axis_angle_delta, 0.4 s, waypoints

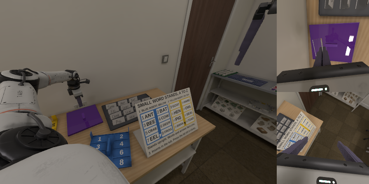R 559 38 522, 41 5 -91, 14 -99 0, 128. L 208 837 113, 1 20 -98, -2 -98 -20, 2. Base. Camera 127 69 587, 57 65 -50, 75 -66 0

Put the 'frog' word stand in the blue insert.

right position: 0.3 -0.3 -0.1; rotation: 0.83 0.53 -0.18 0.1
left position: 0.5 -0.2 0.0; rotation: 0.32 0.94 -0.08 0.3; gripper: 0.0
base: -1.6 -0.1 2.1
